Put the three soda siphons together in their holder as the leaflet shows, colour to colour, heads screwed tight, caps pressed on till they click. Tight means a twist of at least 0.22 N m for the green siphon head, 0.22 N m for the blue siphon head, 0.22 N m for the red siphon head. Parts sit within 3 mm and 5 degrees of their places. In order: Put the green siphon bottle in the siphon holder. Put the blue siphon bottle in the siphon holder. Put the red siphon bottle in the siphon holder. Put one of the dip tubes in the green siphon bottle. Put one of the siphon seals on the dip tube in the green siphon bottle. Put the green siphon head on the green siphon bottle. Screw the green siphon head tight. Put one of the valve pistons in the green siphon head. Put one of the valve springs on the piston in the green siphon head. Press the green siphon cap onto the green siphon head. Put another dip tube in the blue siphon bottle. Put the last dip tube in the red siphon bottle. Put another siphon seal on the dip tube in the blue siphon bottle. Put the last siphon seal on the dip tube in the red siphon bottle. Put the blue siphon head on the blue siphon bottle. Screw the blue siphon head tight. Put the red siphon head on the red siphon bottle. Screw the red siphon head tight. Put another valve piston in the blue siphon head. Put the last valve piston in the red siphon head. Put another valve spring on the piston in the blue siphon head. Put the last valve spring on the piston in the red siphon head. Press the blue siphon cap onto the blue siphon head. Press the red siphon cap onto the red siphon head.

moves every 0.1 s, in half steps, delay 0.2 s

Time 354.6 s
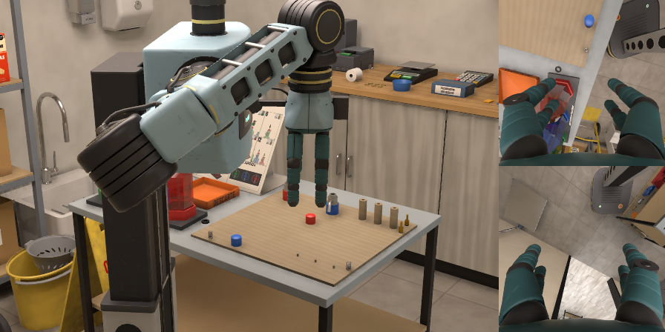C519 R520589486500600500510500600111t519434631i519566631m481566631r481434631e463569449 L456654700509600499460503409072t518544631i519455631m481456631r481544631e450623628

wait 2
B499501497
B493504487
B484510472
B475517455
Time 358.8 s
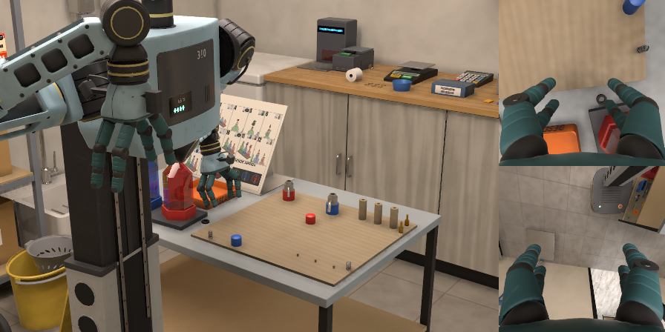C519 R456589501500600500548500588111t519434631i519566631m481566631r481434631e389569489 L477694726522596482427504432072t518544631i519455631m481456631r481544631e455627662

L499512503
L501506502
hold
hold
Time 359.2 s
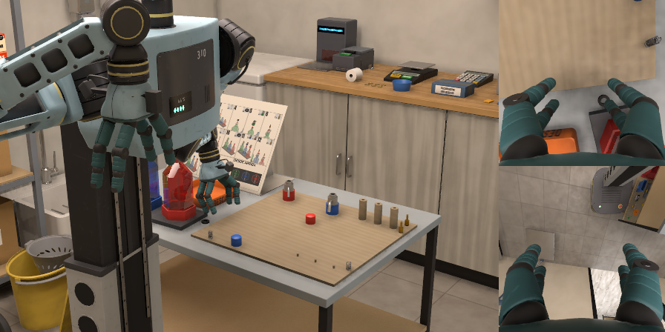C519 R456589501500600500548500588111t519434631i519566631m481566631r481434631e390569489 L476697726522596482427504432072t518544631i519455631m481456631r481544631e455627663

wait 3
L499506503
L497514503
L496522506
L496528506500502500500
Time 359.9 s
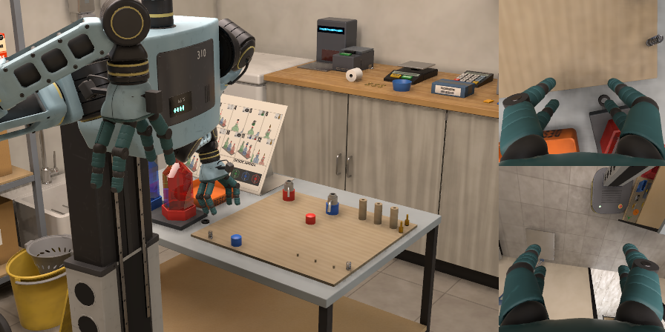C519 R456589501500600500548500588111t519434631i519566631m481566631r481434631e390569489 L476698726522596482427504432072t518544631i519455631m481456631r481544631e456627663

L498526505
L499522503
L501516502502500499500
L501512502
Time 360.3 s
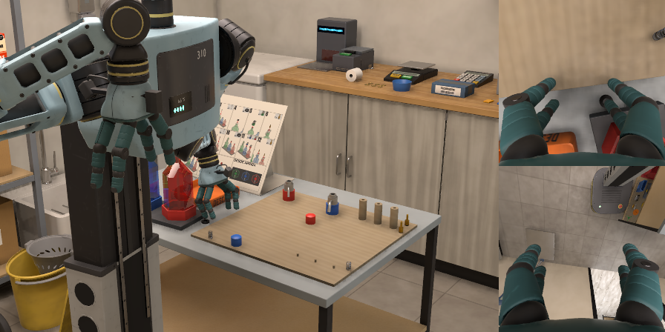C519 R456589501500600500548500588111t519434631i519566631m481566631r481434631e390569489 L475702727522596482426504433072t518544631i519455631m481456631r481544631e457627665

L504506505
L508504510
L513504519
L520502527
